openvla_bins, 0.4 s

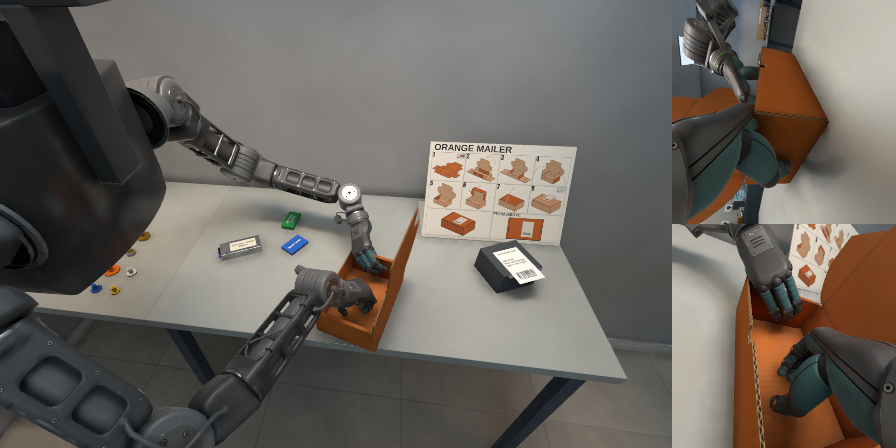R 42 218 873, 0 71 70, 83 -39 39, 29, tips 15 25 125, 21 69 126, 4 70 126, -12 69 121. L 120 125 961, 63 75 21, 32 -50 80, 3, tips 13 -42 121, 22 -59 124, 4 -63 125, -13 -66 121. Base. Camera 1607, -2 -75 -66

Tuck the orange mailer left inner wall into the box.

127 125 128 127 114 116 79 128 128 127 128 128 128 128 128 127 128 128 128 120 120 131 129 114 123 0 128 128 128 128 128 128 128 128 128 128 128 128 128 128 128
